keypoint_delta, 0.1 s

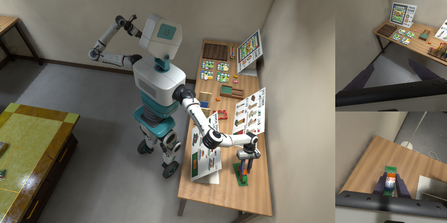R 511 1289 490, 3 89 -45, -100 0 -7, 31. L -172 940 1457, 60 73 33, 50 -1 -87, 128. Base. Camera 1391, 0 80 61, 100 0 0

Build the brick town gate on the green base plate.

R499502501470499498531499502 L500500500 B500500500
